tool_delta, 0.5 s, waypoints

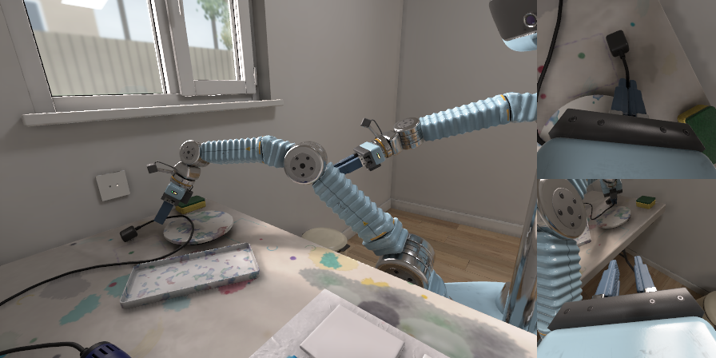R 200 203 744, -91 42 0, 0 0 100, 29. L -346 301 695, -58 81 -11, -15 3 99, 5. Camera 348, -2 28 96, 100 7 0

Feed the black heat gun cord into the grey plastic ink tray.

R508480541500500500500 L534444415515498494499
